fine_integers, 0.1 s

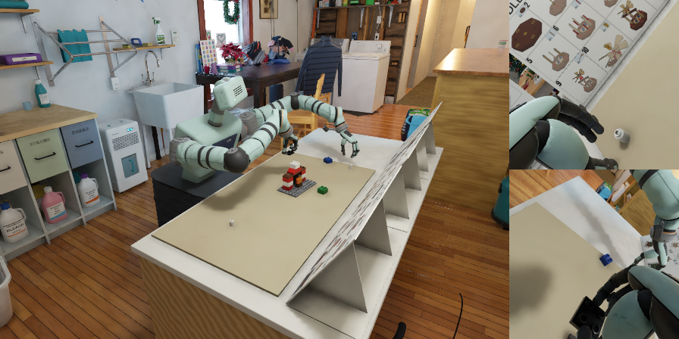R 467 105 924, -4 -4 -100, 26 96 -5, 17, tips 14 16 91, 15 56 92, 5 37 55. L 650 356 872, 0 0 -100, -99 14 0, 30, tips 13 -18 105, 20 -61 105, 5 -61 106. Base. Camera 1092 -1085 1459, -52 75 -41, 83 56 -2
46676,10490,92391,-4099,-30814,684,1737,1361,1638,9080,1485,5599,9172,531,3672,5493,64967,35592,87220,20622,-23655,44,3030,1296,-1801,10455,1985,-6097,10535,546,-6084,10573,0,0,0

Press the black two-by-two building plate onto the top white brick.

50265,6726,93430,-3129,-30776,1052,277,1318,1779,8957,1546,5151,9016,529,3674,5484,64956,35613,87281,20619,-23654,56,3049,1310,-1766,10460,1978,-6061,10542,543,-6077,10577,8,-16,-1
